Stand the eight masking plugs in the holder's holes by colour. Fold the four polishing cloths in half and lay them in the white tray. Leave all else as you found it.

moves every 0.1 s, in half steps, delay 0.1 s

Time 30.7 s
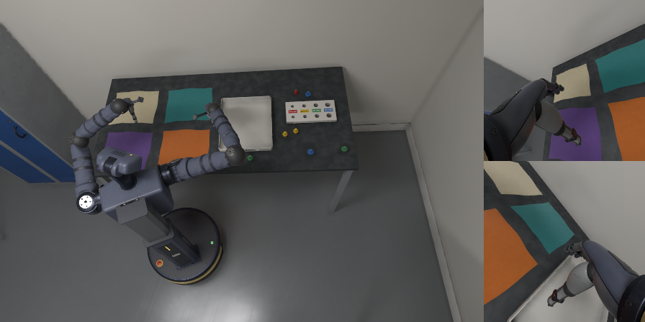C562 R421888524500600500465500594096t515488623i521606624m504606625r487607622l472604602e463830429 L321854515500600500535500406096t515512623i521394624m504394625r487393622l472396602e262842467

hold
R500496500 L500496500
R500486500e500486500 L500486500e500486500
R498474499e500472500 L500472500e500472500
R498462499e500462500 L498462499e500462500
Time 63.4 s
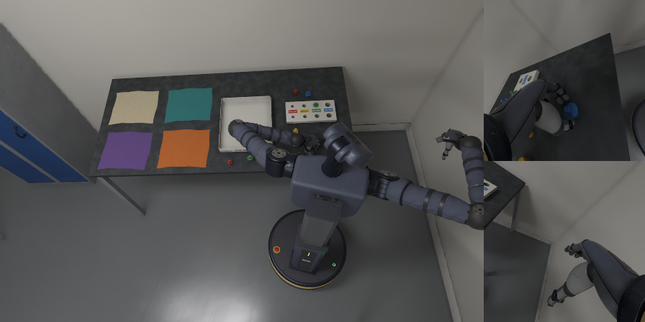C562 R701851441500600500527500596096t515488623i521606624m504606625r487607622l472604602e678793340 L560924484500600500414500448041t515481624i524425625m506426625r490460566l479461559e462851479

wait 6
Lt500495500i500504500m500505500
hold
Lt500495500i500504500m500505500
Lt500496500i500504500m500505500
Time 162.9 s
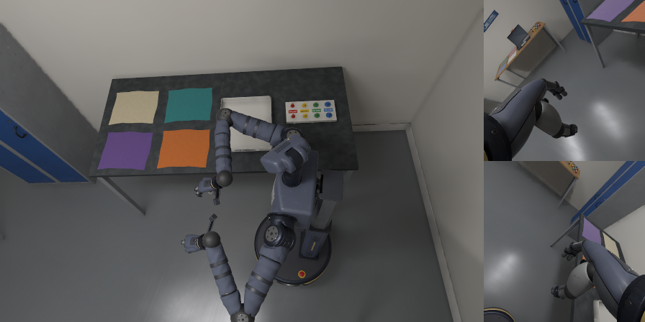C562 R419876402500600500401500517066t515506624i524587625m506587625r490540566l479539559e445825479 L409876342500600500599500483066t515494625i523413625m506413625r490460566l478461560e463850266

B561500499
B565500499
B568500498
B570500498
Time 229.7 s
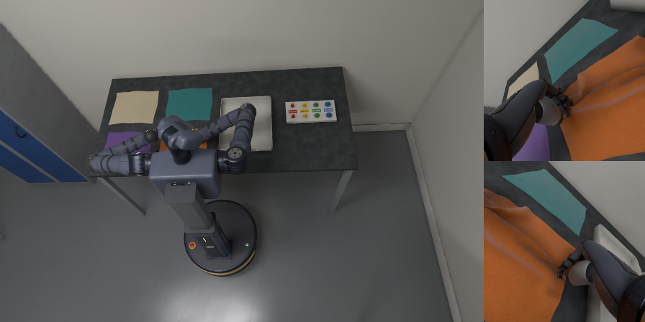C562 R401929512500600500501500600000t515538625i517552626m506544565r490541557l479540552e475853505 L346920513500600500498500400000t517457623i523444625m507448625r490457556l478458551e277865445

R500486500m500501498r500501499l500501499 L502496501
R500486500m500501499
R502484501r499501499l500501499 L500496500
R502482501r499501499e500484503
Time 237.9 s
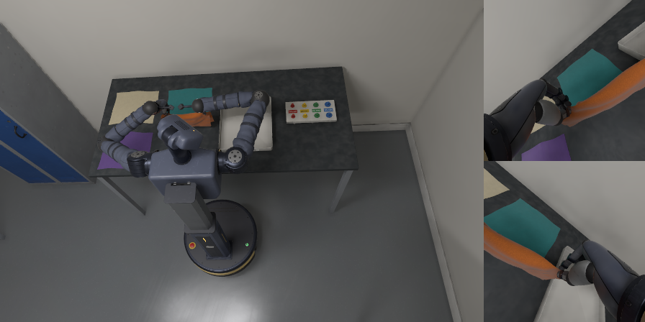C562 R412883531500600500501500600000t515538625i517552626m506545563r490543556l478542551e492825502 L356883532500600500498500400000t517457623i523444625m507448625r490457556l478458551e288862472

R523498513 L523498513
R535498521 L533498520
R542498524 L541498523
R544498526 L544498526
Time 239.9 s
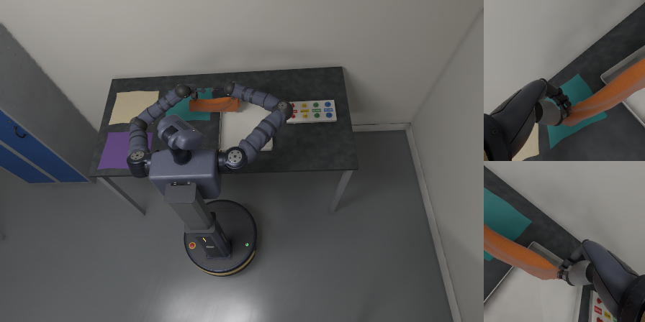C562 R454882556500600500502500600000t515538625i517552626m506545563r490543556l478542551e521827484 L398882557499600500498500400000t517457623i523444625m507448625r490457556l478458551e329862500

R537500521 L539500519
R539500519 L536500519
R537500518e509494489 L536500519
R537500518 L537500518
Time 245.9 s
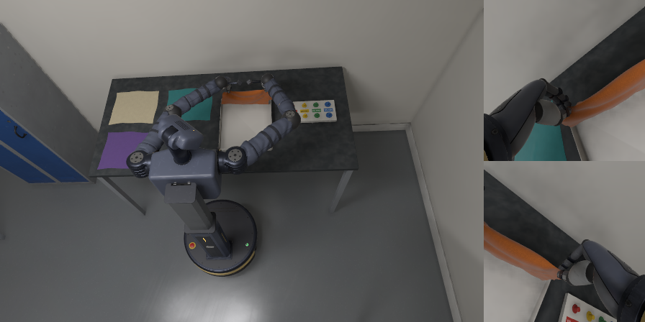C562 R500895575500600500502500600000t515538625i517552626m506545563r490543556l478542551e529835476 L443896577499600500498500400000t517457623i523444625m507448625r490457556l478458551e378845503

R500516490 L499516489
R499516489 L499516489
R497516487 L499516489
R499516486 L497516487
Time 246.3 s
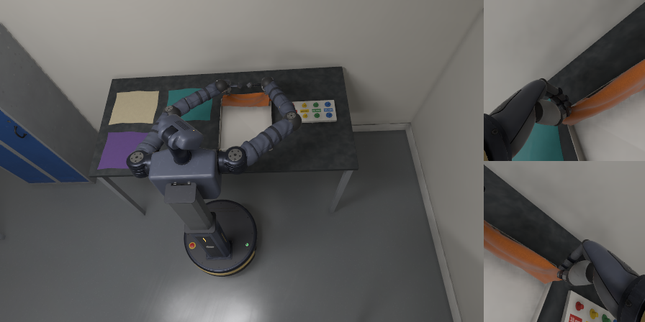C562 R499899572500600500502500600000t515538625i517552626m506545563r490543556l478542551e530836475 L443901574500600500498500400000t517457623i523444625m507448625r490457556l478458551e376848503

R498516483 L497516485
R498514483 L498516483
R498514483 L498514483
R496516483 L498514483
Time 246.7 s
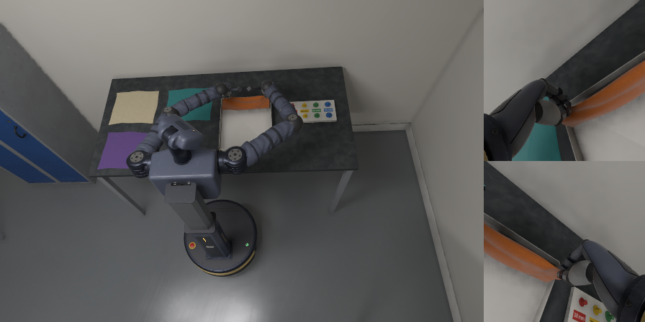C562 R499902569500600500501500600000t515538625i517552626m506545563r490543556l478542551e531837472 L443904571500600500498500400000t517457623i523444625m507448625r490457556l478458551e373850503

R498516483 L497516482
R498514483 L497516482
R497514485 L497516482e487504503
R496516483e504496495 L497516482
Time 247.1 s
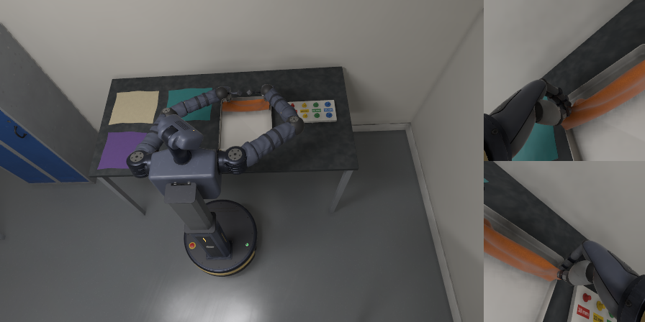C562 R499906565500600500502500600000t515538625i517552626m506545563r490543556l478542551e533838470 L443908566500600500498500400000t517457623i523444625m507448625r490457556l478458551e370852504

R497516485e504494495 L497514485
R497514485e506500489 L497514485
R497514485e505508491 L497514482
R497516485 L497516482
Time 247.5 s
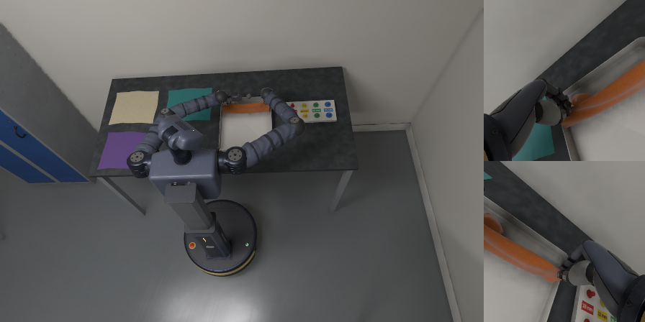C562 R498910561500600500502500600000t515538625i517552626m506545563r490543556l478542551e534838468 L442911563500600500498500400000t517457623i523444625m507448625r490457556l478458551e368854504

R497516485 L496518483e490520497
R497516485 L496516483
R497516485 L496514483
R496516483 L497514485
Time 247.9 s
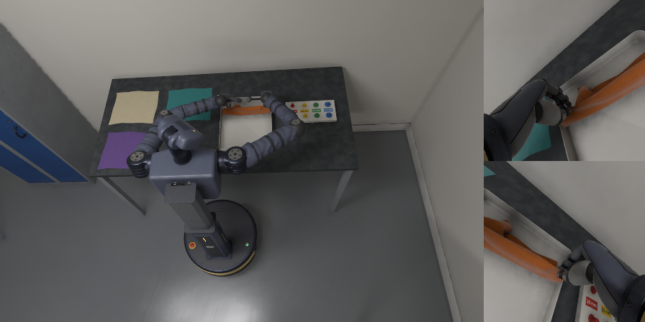C562 R498913558500600500502500600000t515538625i517552626m506545563r490543556l478542551e535840467 L441914560500600500498500400000t517457623i523444625m507448625r490457556l478458551e366857504

R496514486 L497514485
R496512489 L497512487
R498508490 L496508492
R499504494 L498504496
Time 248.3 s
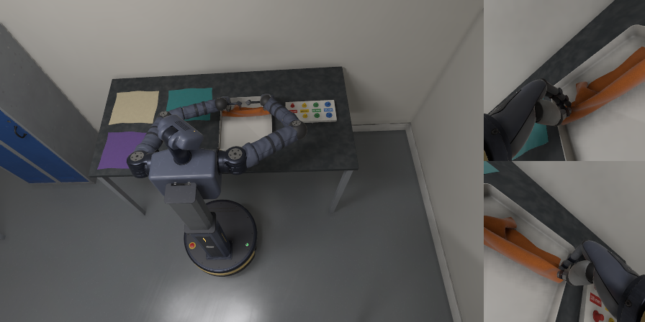C562 R497916556500600500501500600000t515538625i517552626m506545563r490543556l478542551e535841465 L441917557500600500498500400000t517457623i523444625m507448625r490457556l478458551e365859503

L500502497
hold
hold
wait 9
R498504496 L498502496
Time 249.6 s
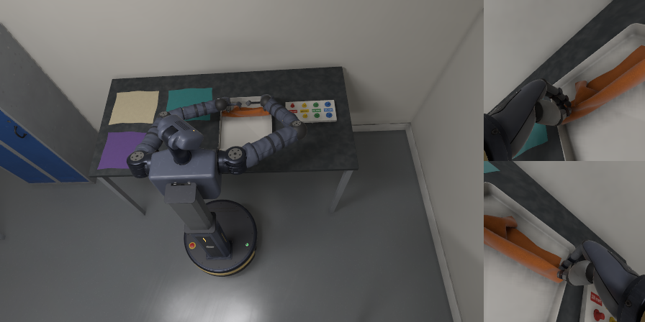C562 R497916556500600500502500600000t515538625i517552626m506545563r490543556l478542551e535841465 L441917557500600500498500400000t517457623i523444625m507448625r490457556l478458551e365859503

R498508493 L498506490
R497512487 L497510487
R497514485 L497512485
R498514483 L498514483
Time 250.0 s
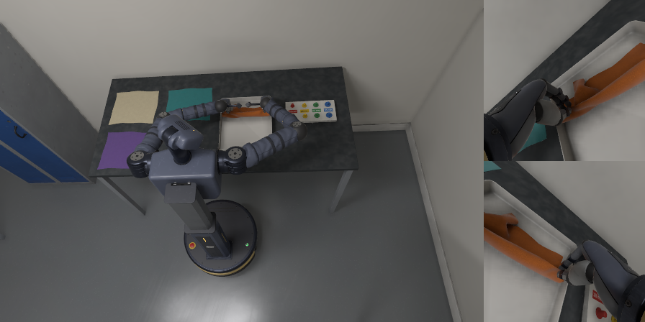C562 R496918553500600500502500600000t515538625i517552626m506545563r490543556l478542551e536842464 L440919554500600500498500400000t517457623i523444625m507448625r490457556l478458551e363861503

R498514483 L498512483
R496514483 L498512483
R497514485 L497512485
R497514485 L496512483
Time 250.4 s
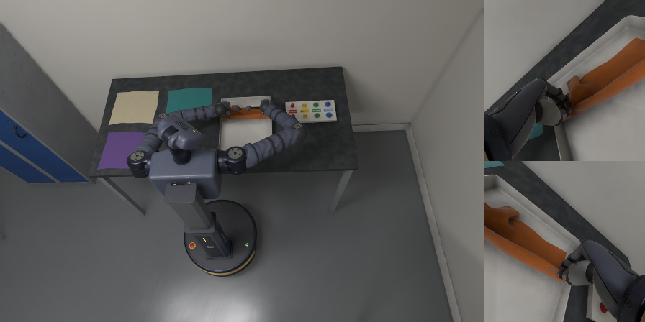C562 R496922550500600500502500600000t515538625i517552626m506545563r490543556l478542551e537843462 L440922550500600500498500400000t517457623i523444625m507448625r490457556l478458551e362863502

R497512485 L497512485
R497510485 L497512485
R499510486 L497510485
R497512485 L499510486
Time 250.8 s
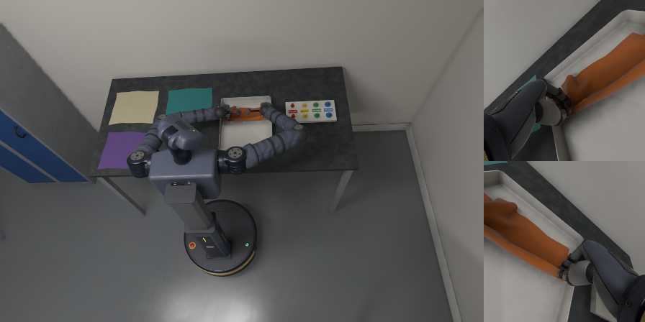C562 R496924547500600500502500600000t515538625i517552626m506545563r490543556l478542551e537844461 L439924547500600500498500400000t517457623i523444625m507448625r490457556l478458551e361865502

R497512485 L499510486
R499510486 L499510486
R499510486 L499510486
R499510486 L497508487
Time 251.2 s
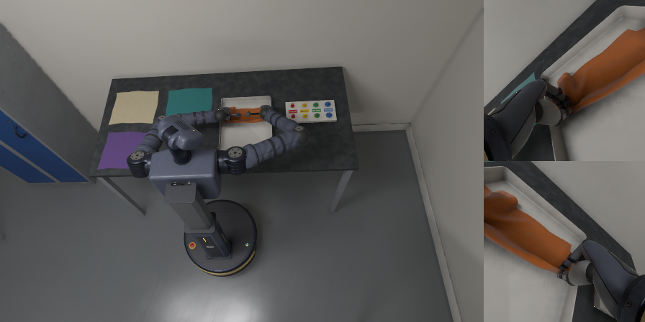C562 R495926544500600500501500600000t515538625i517552626m506545563r490543556l478542551e538844459 L439927544500600500498500400000t517457623i523444625m507448625r490457556l478458551e360866501

R499510486 L497508487
R498506490 L498508490
R498504493 L498506493
L498502496
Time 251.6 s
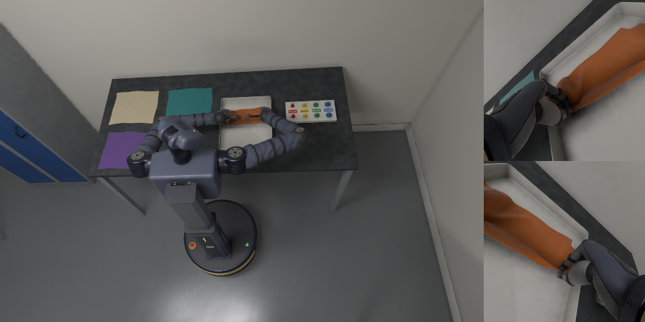C562 R495928541500600500502500600000t515538625i517552626m506545563r490543556l478542551e539845458 L439928542500600500498500400000t517457623i523444625m507448625r490457556l478458551e359868501

hold
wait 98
R501500498 L501500498
R504500498 L503500500
R505502497 L504502498
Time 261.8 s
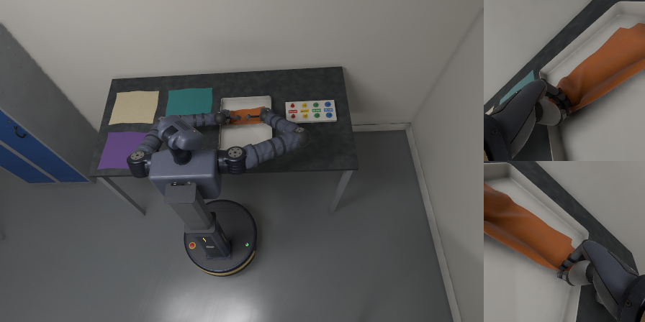C562 R495928541500600500501500600000t515538625i517552626m506545563r490543556l478542551e539845458 L439928542500600500498500400000t517457623i523444625m507448625r490457556l478458551e360868501

R505502497 L505502497
R507502498e501494498 L507502498
R507500498e501494498 L507502498
R506500499e501496498
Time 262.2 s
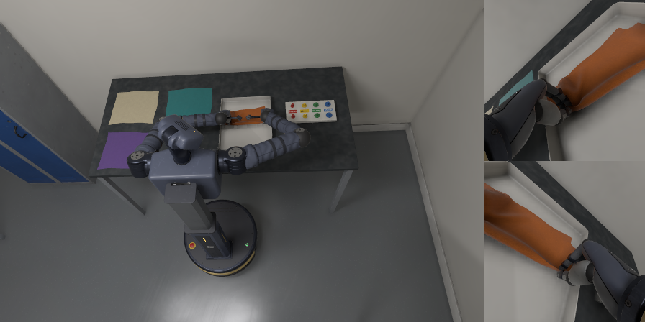C562 R497928540500600500501500600000t515538625i517552626m506545563r490543556l478542551e539844457 L440928542500600500498500400000t517457623i523444625m507448625r490457556l478458551e361868500

L504500498
hold
hold
hold
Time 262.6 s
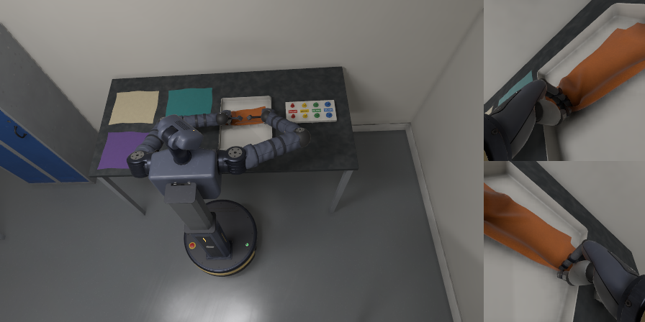C562 R497928540500600500502500600000t515538625i517552626m506545563r490543556l478542551e539844457 L441929541500600500498500400000t517457623i523444625m507448625r490457556l478458551e362868500

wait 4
Rt502518493i502484493m500500502r500499501l500499501 Lt500490496i499506498m499504497r500501502l501501501
Rt501503497i499501499m500500506r500498505l501498505 Lt499503499i500498499m499495499r500504504l501501504
Rt501491499i498514501m500499510r500499506l500499505 Lt498513501i500492500m499488500r500502508l500501505
Rt501489499i499513499m500498508r500498508l501499507 Lt498515502i500491501m500487501r500501505l500501504
Rt500488500i499512499m500499504 Lr500500503
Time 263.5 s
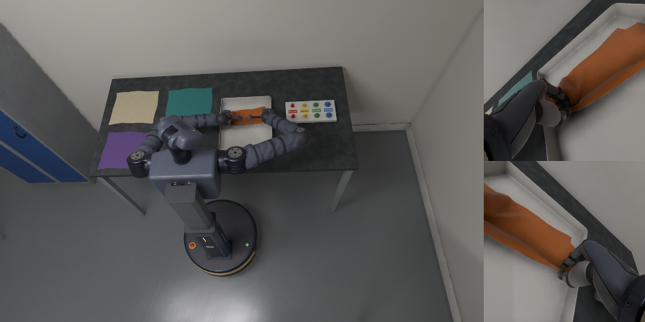C562 R497928540500600500502500600001t515536624i516559626m506544571r490542561l478540555e539844457 L441929541500600500498500400009t516464623i523439625m506440624r490460562l478459555e362868500

Rt500495500i500504499m500500502l501499503 Lt500505500i500497500m500497500r500500502l500500502
Lt500501500r500500502l500500502
Rr500500501 Lr500500502
Lr500500502
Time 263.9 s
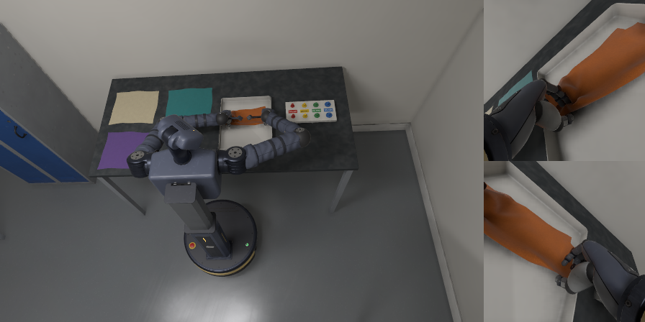C562 R497928540500600500502500600012t515528624i516566625m506543574r490540566l479539559e539844457 L441929541500600500498500400022t515472625i523435625m506435625r490460566l479461559e362868500

Lm500500501l501501501
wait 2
R501496498 L498498499
R501494498 L498494499
R500490500 L500490500
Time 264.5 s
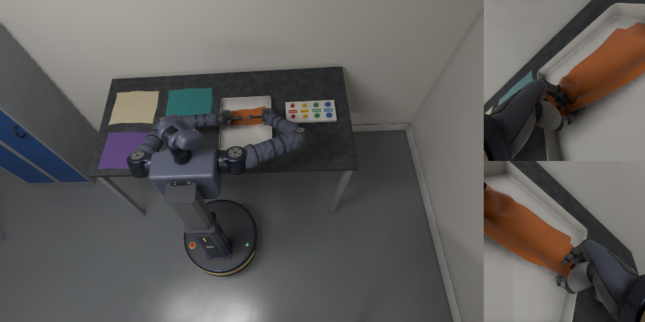C562 R497928540500600500502500600012t515528624i516566625m506543574r490540566l479539559e539844457 L441928541500600500498500400022t515472625i523435625m506435626r490460566l479461559e361868500

R498488499 L501486498
R498484499 L501484498
R498482499 L498484499
R498480499 L498482499
